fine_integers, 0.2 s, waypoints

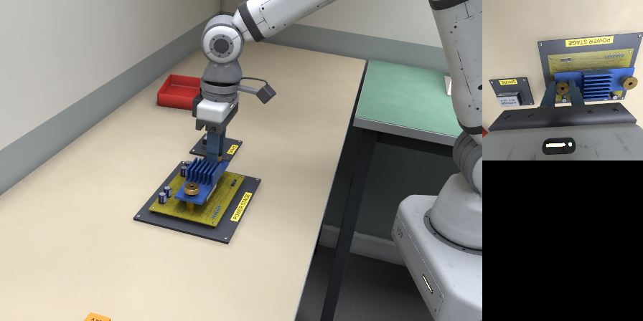R 566 -56 62, -1 0 -100, 33 94 0, 25. Base. Camera 620 831 540, -10 -87 -48, -99 6 9
56607,-5590,6178,-5243,-30867,18,2469,0,0,0

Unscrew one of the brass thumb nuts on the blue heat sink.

56614,-5597,6132,-5182,-30875,8,3969,8,0,1
